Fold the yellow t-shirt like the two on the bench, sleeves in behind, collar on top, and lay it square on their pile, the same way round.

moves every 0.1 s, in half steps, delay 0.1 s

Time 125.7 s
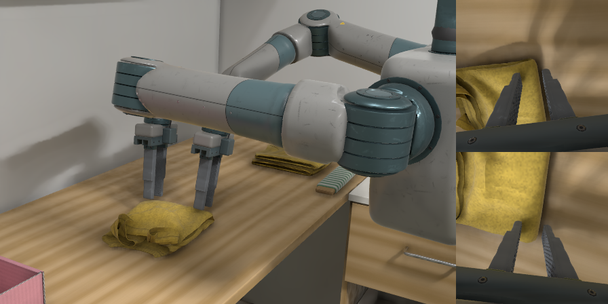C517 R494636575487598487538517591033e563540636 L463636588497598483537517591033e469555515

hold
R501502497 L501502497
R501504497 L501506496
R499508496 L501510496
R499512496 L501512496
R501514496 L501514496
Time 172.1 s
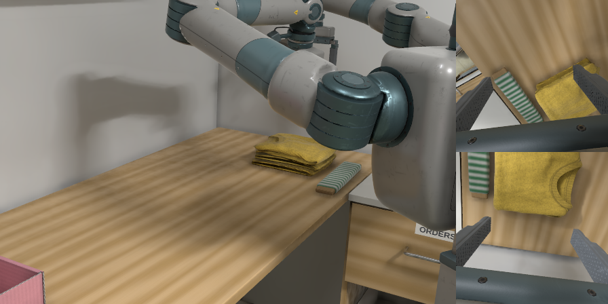C517 R566587709500600500412500547128e617534641 L547591635496599516434486574128e486528568

done
